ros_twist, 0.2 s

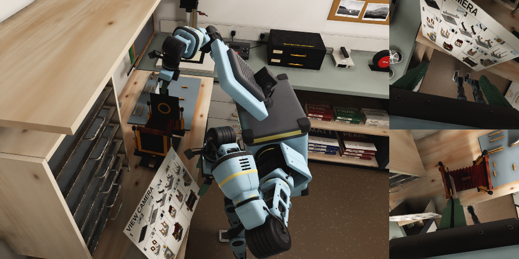R 458 -99 458, 23 -6 -97, -27 -96 0, 3. L 317 289 353, 26 0 -97, 0 -100 0, 110. Base. Camera 388 923 1175, -5 -73 -68, -100 4 3

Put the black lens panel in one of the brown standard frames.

right_twist: {linear: {x: 0.169, y: 0.112, z: -0.041}, angular: {x: 0.00, y: 0.00, z: 0.00}}
right_gripper: {position: 0.003}
left_twist: {linear: {x: 0.000, y: 0.000, z: 0.000}, angular: {x: 0.00, y: 0.00, z: 0.00}}
left_gripper: {position: 0.110}
cmd_vel: {linear: {x: 0.000, y: 0.000}, angular: {z: 0.00}}
